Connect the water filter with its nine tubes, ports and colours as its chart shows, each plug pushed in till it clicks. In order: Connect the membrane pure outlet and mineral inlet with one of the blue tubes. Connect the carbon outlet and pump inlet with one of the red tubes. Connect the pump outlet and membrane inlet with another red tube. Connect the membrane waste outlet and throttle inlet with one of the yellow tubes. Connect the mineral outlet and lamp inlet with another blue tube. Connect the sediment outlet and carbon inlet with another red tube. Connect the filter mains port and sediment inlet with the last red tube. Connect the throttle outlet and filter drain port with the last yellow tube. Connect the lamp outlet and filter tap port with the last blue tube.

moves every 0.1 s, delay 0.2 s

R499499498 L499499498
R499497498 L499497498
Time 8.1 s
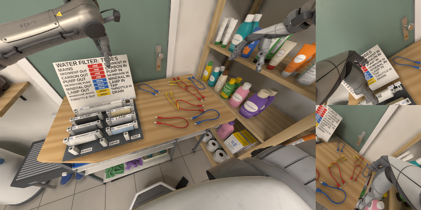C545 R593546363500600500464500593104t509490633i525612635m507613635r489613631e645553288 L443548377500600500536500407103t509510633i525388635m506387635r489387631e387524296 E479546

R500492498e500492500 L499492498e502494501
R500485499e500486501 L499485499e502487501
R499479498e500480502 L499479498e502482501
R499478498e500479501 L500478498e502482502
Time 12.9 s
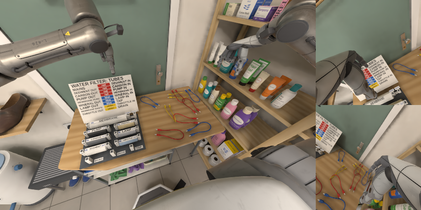C545 R580559370495600496462502592053t511503634i517597635m507547580r489544571e644550290 L446560377505600501534499406054t511497634i517401636m507453580r489457572e385531296 E479546

R460535519500498506500t502509496i500491490 L509537498502502495500t502491496i500510493e497526499
R464533517500498506500t502510492i500491493e488480521 L509534498502502495500t503490493i500510490
R466532518499499506500t503510490i501491497e487515530 L508533498502502495500t503490490i500509492
R464532520499499506500t502509492i500496499 L508535499501502495500t502491492i500509495
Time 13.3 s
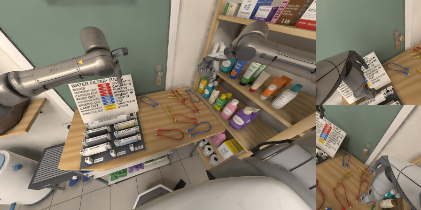C546 R562575379489599492458503591039t512510632i517583625m507547580r489544571e641539296 L451577377512599503530499405041t512490631i517412630m507453580r489457572e383544296 E479546

R459535522499498506500t502510496i500497500 L509537500501502495500t502490495i500504498
R455539523499497507500t499501502i500497499 L509541499502502495500i500503500
R453542523499497507500t500508502i502488497m500500497r500500498 L509544498502502494500t499500503i500503500
R454542521499498506500t500497499i500500501m500501500r501500500 L510544498502502494500t499496503i502512497m500500497r500499498
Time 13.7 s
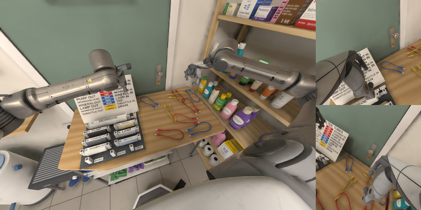C546 R546590389482598488456502590024t515522623i517577623m507547580r489544571e634551311 L455592377519598504527499404024t515477622i517422623m507453580r489457572e383555295 E479546

R458542519500498505500t500500497i499503501m500500501r500500501 L510541498502502494500t499505499i500502500m500501500r500499500e504532494
R465543516500498504500t500498498 L509537498503502495500t500501498i500498501m500500501e504528494
R475538511500499503500t501504499i500502500 L507529498502502496500t500501498r500500501
R486528506t500509499i501493498m500500499r500500499 L505521498501501497500t500498499i500499500
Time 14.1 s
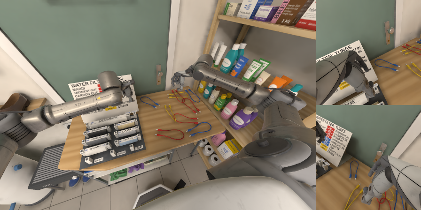C546 R529608398475596485452501588023t515522622i517575624m507547580r489544571e621572323 L460610377527596506524499403021t515478623i518428623m507453579r489456571e384569292 E479546

R495516501t501516496i503484494m500500496r500500497 L503511498t501489498i501510497m500500498r500500498
R498507498t500501500i500501500m500501500r500499500 L501503498501500499500t500498500i499500500m500500499r500501500
Rt499495501i499508502m500500502 Lt500499501i499497501m500500501
Rm500500502r500500502 L499499499m500500501r500500501
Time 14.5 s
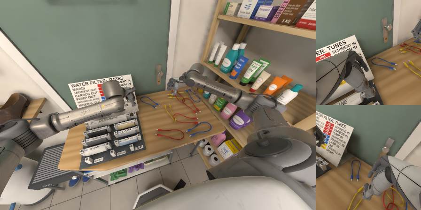C546 R524618400473595484451501587007t517533620i519565620m507547578r489544570e614581325 L462619377530595507523500403015t516473621i518430622m507453579r489456570e385577290 E479546

Lt500501500i500498500
hold
hold
R500497498 L499498497
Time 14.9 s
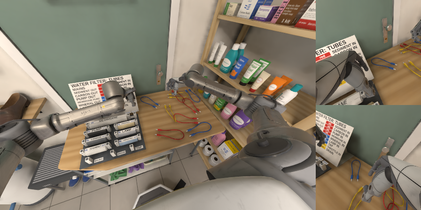C546 R523619400473595485451500587019t516526622i518576623m507547580r489543572e614582325 L462619377530595507523500403019t516474622i517424624m507453580r489456571e385577290 E479546

L499497497
R499498498 L499498498
hold
hold
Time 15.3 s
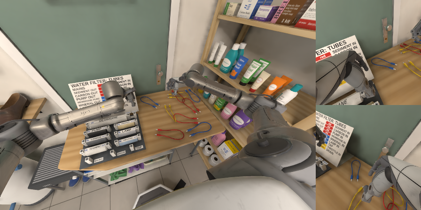C546 R523618400473595485452500587020t516526622i518576623m507547580r489543572e614582325 L462618377530595507523500403019t516475622i517424623m507453580r489456571e385577289 E479546

R488504503500505498500t500502500i499499500 L495499496501500499500
R475510507499512495500t501505500i500496500 L490500492502499497500
R460518511499519492500 L481501487503497494500
R450522514500523490500t501504500i501496500 L475502483504496491500
R446524515500525489500r500500499 L471502479505495489500e475516464
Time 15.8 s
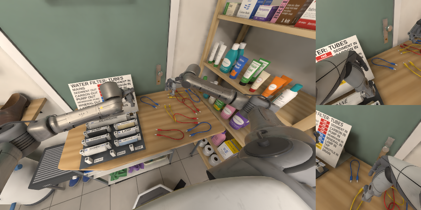C546 R519621402475596486459503591017t516528622i517575623m507547580r489544572e608585328 L460618376532594508523501403019t516475622i517424623m507453580r489456571e382578287 E479546

R446525516501527489500t501510498i502491497m500500498r500500497 L469502477505495489500e474516459
R448526515502527489500t500501500i500499500m500500501r501500500 L470503477505495489500e477516458
R451527514503527490500i499501501m500500501r500500501 L472503479505495489500e481515459
R457529512504526490500 L476502482504496490500
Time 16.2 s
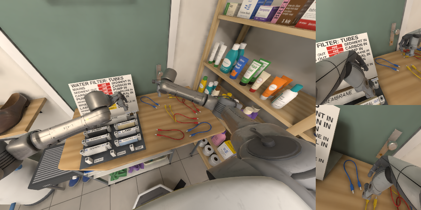C546 R499631410485598491494508599009t517533622i519569622m507547579r489544571e582595338 L450619368544588517530503405019t516475622i517424623m507453580r489456571e372585272 E479546

R465531509504524491500 L481502485503497492500
R478527505504518493500t500499500 L487501490502498495500
R491520501504512496500 L493500494501499497500
R499510499503506498500 L498500497
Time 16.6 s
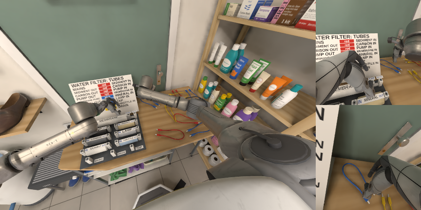C546 R482644416496600497531504595010t517532622i518570623m507547580r489544571e550599342 L440620362554580525537504407019t516475622i517424623m507453580r489456571e366590257 E479546

L501500498
hold
hold
hold
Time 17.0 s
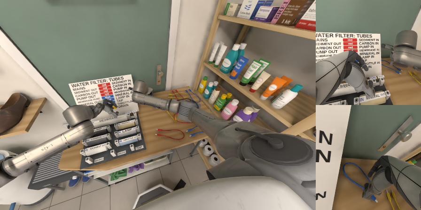C546 R480649416500600500541499591010t517532622i518570623m507547580r489544571e542600340 L438620360556578526538504407019t516475622i517424623m507453580r489456571e364591253 E479546

hold
R501500499 L502499499
R502500499 L503499500
hold
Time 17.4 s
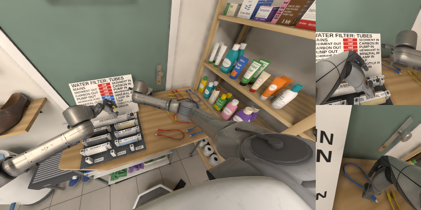C546 R479649416500600501541499591010t517532622i518570623m507547580r489544571e542600340 L438620360556579526538504407019t516475622i517424623m507453580r489456571e365591253 E479546

hold
hold
R500506499
R499515499499500501500
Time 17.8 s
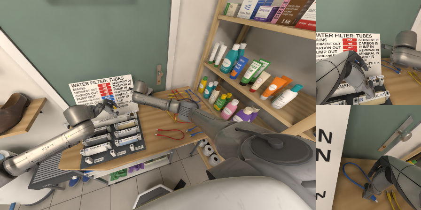C546 R480650416500600501541499591010t517532622i518570623m507547580r489544571e542600340 L438620360556579526538504407019t516475622i517424623m507453580r489456571e365591253 E479546

R498523500
R499527501
R501525501
R502520501e492501498
